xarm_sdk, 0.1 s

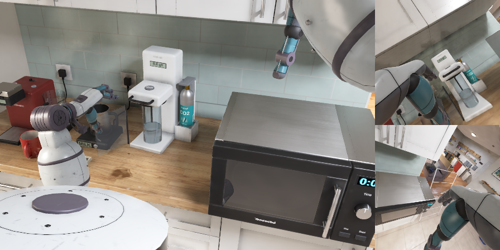R 599 61 623, 0 0 -100, 100 0 0, 119, tips 21 -14 152, 30 130 154, 6 130 155. L 426 771 234, 56 39 -74, -61 -42 -68, 119, tips 21 14 151, 30 -126 155, 6 -130 155. Camera 119 -321 822, 45 74 -50, 86 -50 2
right.set_servo_cartesian([598.6, 61.0, 623.0, -180.0, -0.1, 89.9])
right.set_gripper_position(850)
right.move_thumb(21.3, -13.5, 151.9)
right.move_index(30.0, 129.5, 153.6)
right.move_middle(5.7, 130.2, 154.5)
left.set_servo_cartesian([425.6, 771.4, 233.6, -137.5, 0.0, -55.2])
left.set_gripper_position(850)
left.move_thumb(21.0, 13.8, 151.4)
left.move_index(29.7, -125.7, 154.8)
left.move_middle(5.7, -129.6, 154.7)

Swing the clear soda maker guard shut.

right.set_servo_cartesian([598.3, 61.1, 623.1, -180.0, -0.1, 89.9])
left.set_servo_cartesian([385.0, 794.8, 224.2, -139.4, -0.4, -56.7])
left.move_thumb(21.0, 14.0, 151.3)
left.move_index(29.8, -129.4, 153.5)
left.move_middle(5.7, -129.9, 154.7)
